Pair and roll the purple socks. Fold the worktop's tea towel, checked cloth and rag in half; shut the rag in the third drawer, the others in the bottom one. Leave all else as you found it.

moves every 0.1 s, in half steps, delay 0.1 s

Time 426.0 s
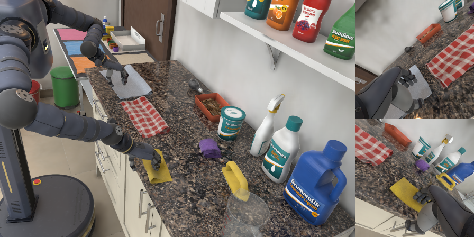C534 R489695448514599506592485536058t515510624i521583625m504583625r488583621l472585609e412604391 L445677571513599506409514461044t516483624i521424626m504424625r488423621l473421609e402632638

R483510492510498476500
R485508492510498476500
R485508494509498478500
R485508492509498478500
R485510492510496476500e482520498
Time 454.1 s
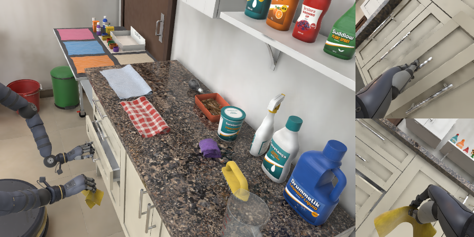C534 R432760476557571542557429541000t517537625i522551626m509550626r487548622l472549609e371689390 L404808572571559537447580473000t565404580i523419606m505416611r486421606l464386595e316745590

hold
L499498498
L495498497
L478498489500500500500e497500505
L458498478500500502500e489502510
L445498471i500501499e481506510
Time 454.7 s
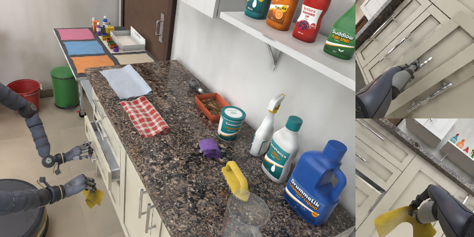C534 R432760476557571542558429541000t517537625i522551626m509550626r487548622l472549609e371689390 L402808571571560537447580473000t565404580i523418606m505416611r487420606l464386595e316745591

L445500471500500502500e478510507
L449500472e480510506
L451498474498500501500e481510504
L451498474e481508502
L452498476500500502500e482510500
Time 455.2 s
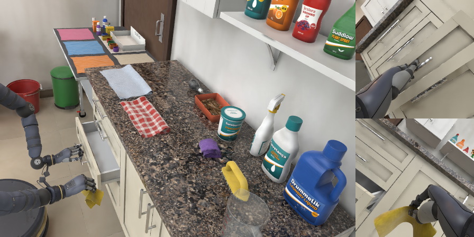C534 R432760476557571542557429541000t517537625i522551626m509550626r487548622l472549609e371689390 L389808564570562536445578471000t565404580i523418605m505416611r486420606l464386595e311747594

L454498477e484510500
L456500477500498502500e484510498
L456500477e484508498
L458498478500500502500
L460498478500500502500
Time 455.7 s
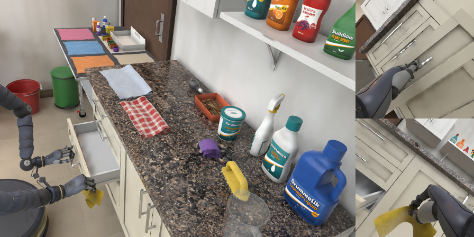C534 R432760476557571542557429541000t517537625i522551626m509550626r487548622l472549609e371689390 L378808558568564536443577470000t565404580i523418605m505416611r487420606l464386595e306749594

L459498480498500501500e472512497
L459498480498500501500e464516496
L459498480500500502500e468514495
L463500481500500502500e477512495
L465500482e473512494
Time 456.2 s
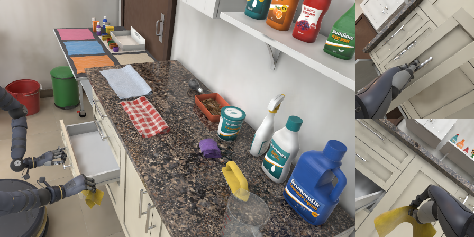C534 R432759476557571542557429541000t517537625i522551626m509550626r487548622l472549609e371689390 L367808553566567534440574469000t565404580i523418605m505416611r487420606l464386595e299752594

L469498484500500500500e471512493
L471498485500500502500e472510496
L474498488
L478498489498500500500
L480500489498500500500
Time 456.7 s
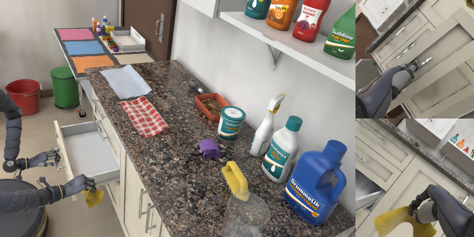C534 R432760476557571542557429541000t517537625i522551626m509550626r487548622l472549609e371689390 L360807549564569534439573468000t565404580i523418605m505416611r487420606l464386595e293754593

L483500492500500502500
L489498495
hold
hold
hold
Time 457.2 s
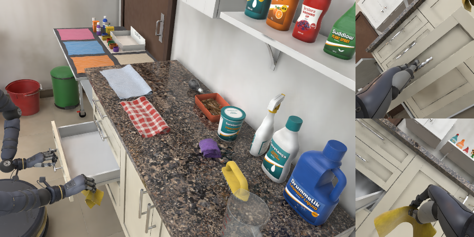C534 R432760476557571542557429541000t517537625i522551626m509550626r487548622l472549609e371689390 L358808548563570533438571468000t565404580i523418605m505416611r487420606l464386595e292755593

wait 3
Re493506496 Le502500499
hold
hold
Re493506496
hold
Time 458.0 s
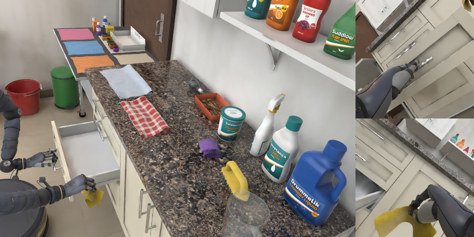C534 R432759476557571542557429541000t516537625i522551626m509550626r487548622l472549609e370690389 L358808548563570533438571468000t565404580i523418605m505416611r487420606l464386595e292754593

Re493506496
hold
Re491508496
Re485516494
hold
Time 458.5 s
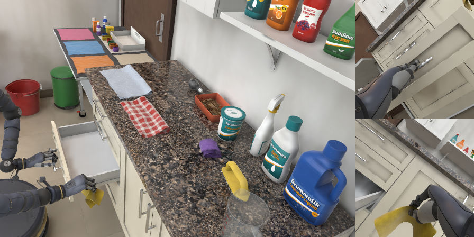C534 R432760476557571542558430541000t517537625i522551626m509550626r487548622l472549609e369691388 L358807548563570533438571468000t565404580i523418605m505416611r487420606l464386595e292754593

Re485514494
Re477522493
R498500500e471528491
Re465532490
Re457542492
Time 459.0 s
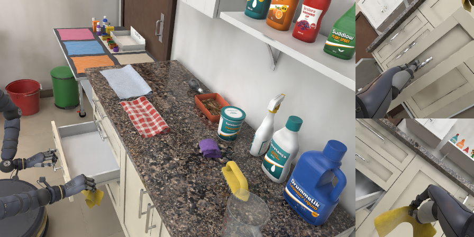C534 R432760476557571542558430541000t517537625i522551626m509550626r487548622l472549609e361698386 L358808548563570533438571468000t565404580i523418605m505416611r487420606l464386595e292755593

Re448552494
Re443556497
Re442558501
R501490506500496500500e458542503
R500472518497484503500e500496498
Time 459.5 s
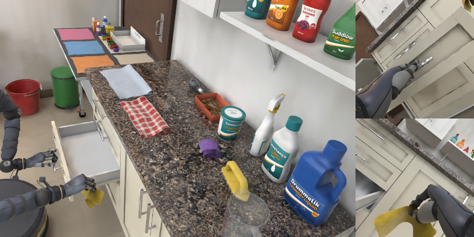C534 R432759476556571542557430542000t517537625i522551626m509550626r487548622l472549609e348712385 L357808548563570533438571468000t565404580i523418605m505416611r487420606l464386595e292755593

R499456533495474505500
R495450538492470506500
R495452538492472506500
R495458540492472506500
R494468542495474505500
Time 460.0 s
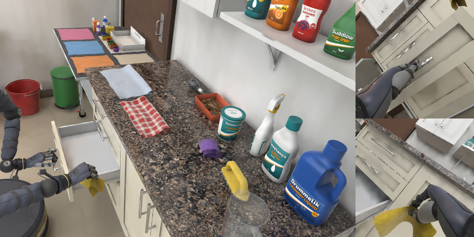C534 R430748485543576549549435558000t516537625i522551626m509550626r487548622l472549609e356702384 L357808548563570533438571468000t565404580i523418605m505416611r487420606l464386595e292755593

R492478541495476505500
R490488541495476503500
R490494543495476503500
R488498544497476503500
R488498544497476503500
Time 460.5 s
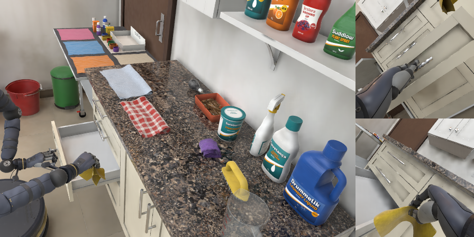C534 R428745496528580553537440571000t516537625i522551626m509550626r487548622l472549609e363702388 L357808548563570533438571468000t565404580i523418605m505416611r487420606l464386595e292755593

R485498548495478503500
R487498548495478503500
R487496548496478501500
R484498550496478501500
R484498550496480501500
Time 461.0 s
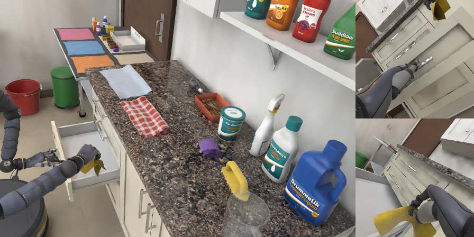C534 R423745509514583554522444580000t516537625i522551626m509550626r487548622l472549609e371710395 L357808548563570533438571468000t565404580i523418605m505416611r487421606l464386595e292755593

R482498551496480501500
R480498551496480501500
R479498553496482501500
R479498555496482499500
R479498555496482499500
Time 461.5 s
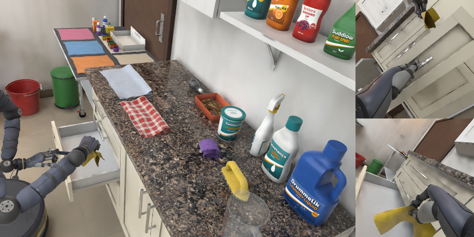C534 R417745524503585552506448585000t516537625i522551626m509550626r487548622l472549609e380721409 L357808548563570533438571468000t565404580i523418605m505416611r487421606l464386595e292755593

R477498554496484499500
R475498556498484500500
R476500548498486500500
R487500528
R496498507
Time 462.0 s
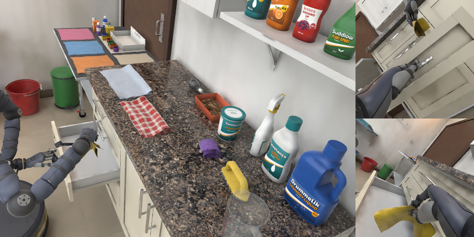C534 R412745537497587550495450587000t516537625i522551626m509551626r487548622l472549609e386726420 L357808548563570533438571468000t565404580i523418605m505416611r487421606l464386595e292755593

hold
hold
hold
hold
hold
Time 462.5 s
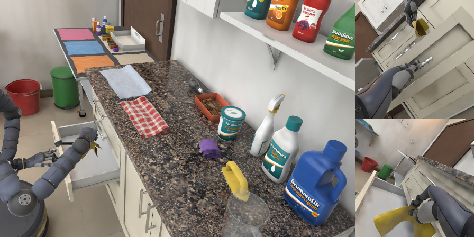C534 R412744537497587550495450587000t516537625i522551626m509551626r487548622l472549609e386725420 L357808548563570533438571468000t565404580i523418605m505416611r487421606l464386595e292755593

hold
hold
hold
R492508517498494500500
R484514533498490500500
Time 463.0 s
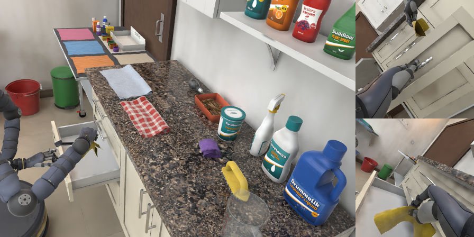C534 R411745538496587549494450587000t516537625i522551626m509551626r487548622l472549609e386726422 L357807548563570533438571468000t565404580i523418605m505416611r487420606l464386595e292755593

R480516541496488499500
R481516539497488497500
R481516539497488497500
R482516541496488499500
R480516541496488499500
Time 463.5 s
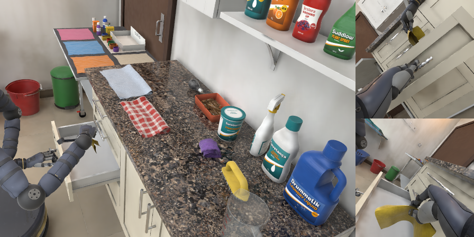C534 R406750549492589546484453587000t516537625i522551626m509551626r487548622l472549609e389730433 L357808548563570533438571468000t565404580i523418605m505416611r487421606l464386595e292755593

R481516539498488500500
R481516539498488500500
R481516539496488499500
R480516541497488497500
R480516541496488499500
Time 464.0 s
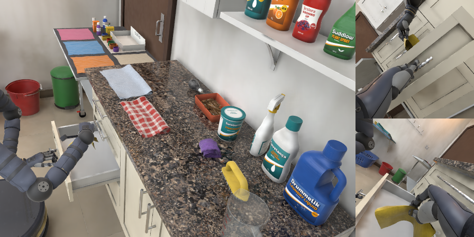C534 R401755559488590542473456586000t516537625i522551626m509551626r487548622l472549609e391733445 L357808548563570533438571468000t565404580i523418605m505416611r487421606l464386595e292755593

R481516539496488499500
R481516539496488499500
R481516539498488500500
R483514537498488500500
R489510522499492498500
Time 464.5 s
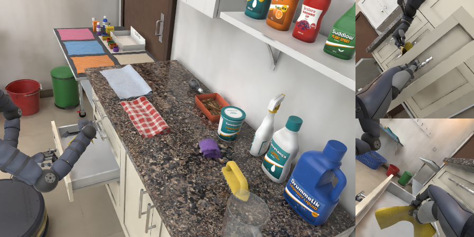C534 R396759568484591538465459584000t516537625i522551626m509551626r487548622l472549609e392734455 L357808548563570533438571468000t565404580i523418605m505416611r487421606l464386595e292755593

R496502507
hold
hold
hold
hold
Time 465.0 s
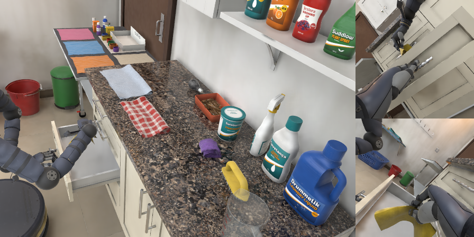C534 R395759570484591537462459583000t516537625i522551626m509551627r487548622l472549609e392734459 L357808548563570533438571468000t565404580i523418605m505416611r487421606l464386595e292755593

hold
hold
hold
hold
hold
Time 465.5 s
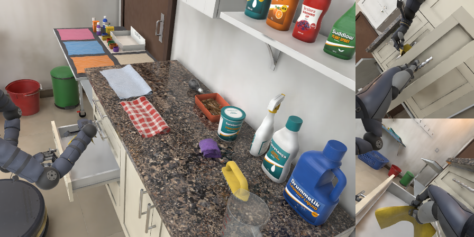C534 R395759570484591537462459583000t516537625i522551626m509551627r487548622l472549609e392734459 L357808548563570533438571468000t565404580i523418605m505416611r487421606l464386595e292755593

hold
hold
hold
hold
R496510509
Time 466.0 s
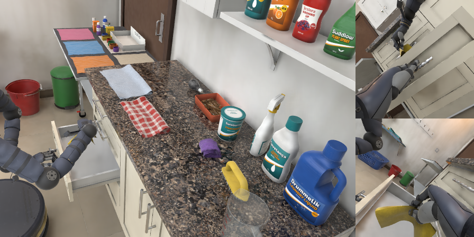C534 R395759570484591537462459583000t516537625i522551626m509551627r487548622l472549609e392734459 L357808548563570533438571468000t565404580i523418605m505416611r487421606l464386595e292755593

R492522519501498502500
R489528522503498503500
R491528521
R491526521504498501500
R489526520
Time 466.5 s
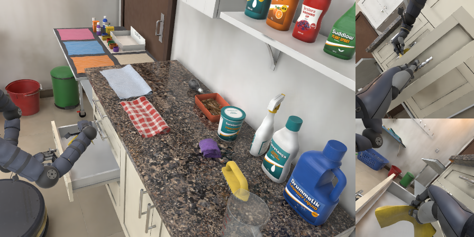C534 R393766576482590539462457582000t516537625i522551626m509551626r487548622l472549609e389737464 L357808548563570533438571468000t565404580i523418605m505416611r487421606l464386595e292755593

R489528520502498500500
R491528521502498500500
R491526522504500501500
R491526522504500501500
R491526521504498501500
